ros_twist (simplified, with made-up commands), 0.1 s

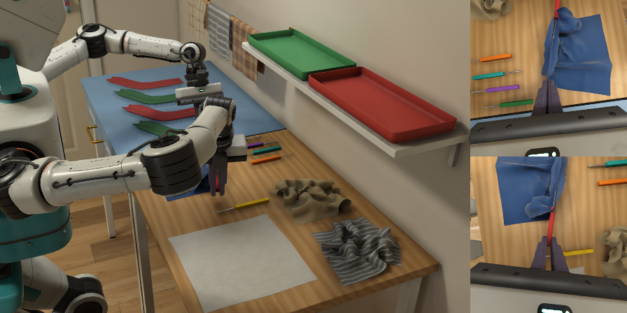R 489 -105 824, 8 26 -96, 97 -26 0, 10. L 552 140 821, -1 -39 -92, -100 1 0, 2. Base. Camera 96 -1138 1554, 34 80 -50, 92 -39 0

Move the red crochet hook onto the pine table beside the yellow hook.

right_twist: {linear: {x: -0.004, y: -0.017, z: 0.002}, angular: {x: 0.00, y: 0.00, z: 0.00}}
right_gripper: {position: 0.000}
left_twist: {linear: {x: 0.002, y: 0.008, z: 0.002}, angular: {x: 0.00, y: 0.00, z: 0.00}}
left_gripper: {position: 0.003}
cmd_vel: {linear: {x: 0.000, y: 0.000}, angular: {z: 0.00}}
